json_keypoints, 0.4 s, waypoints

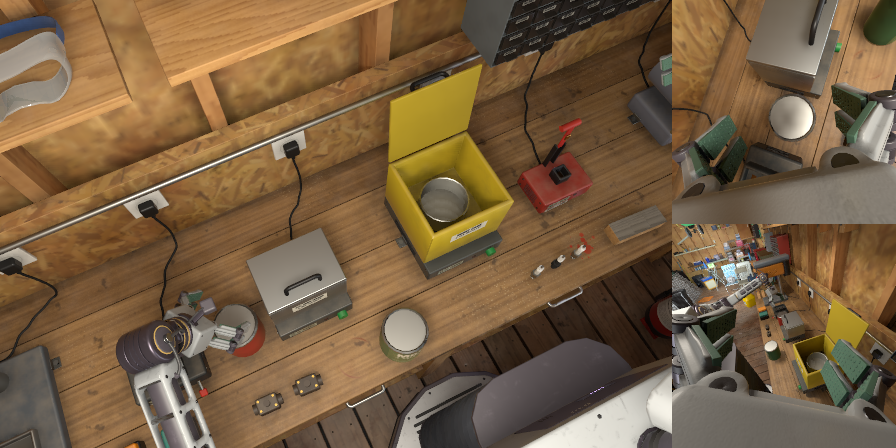R 447 -312 616, 19 92 -35, 83 -34 -44, 112. L 551 503 228, 27 -44 -85, -85 -53 1, 112. Camera 195 372 1308, 37 -14 -92, -43 -90 -3
{"right": {"points": [424.9, -421.9, 658.3, 392.2, -289.6, 645.2, 502.2, -333.9, 587.5]}, "left": {"points": [519.4, 556.5, 330.3, 495.5, 468.3, 228.3, 607.5, 538.1, 227.1]}}

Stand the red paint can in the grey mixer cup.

{"right": {"points": [424.8, -422.1, 658.2, 392.1, -289.7, 645.2, 502.2, -333.9, 587.5]}, "left": {"points": [530.6, 550.0, 291.0, 507.4, 465.5, 185.7, 616.6, 539.7, 184.9]}}
